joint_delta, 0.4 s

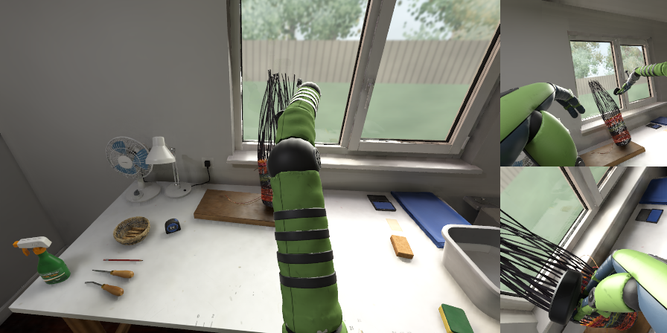R joints -1 33 -74 54 42 52 67, 672 -766 536, 84 10 -53, -18 -87 -45, 0, tips 15 39 147, 15 55 143, 7 38 69. L joints 15 31 21 64 50 78 -66, 666 148 559, -15 -72 -68, -42 67 -61, 118, tips 15 27 141, 23 -110 144, 6 -110 144. Torso joints 580. Head -40 29. Camera 44 -60 840, 67 -56 -49, -64 -77 0

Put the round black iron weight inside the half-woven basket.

R520509520493537452520500t498523495i504467481m500499499 L500500500501500500499500
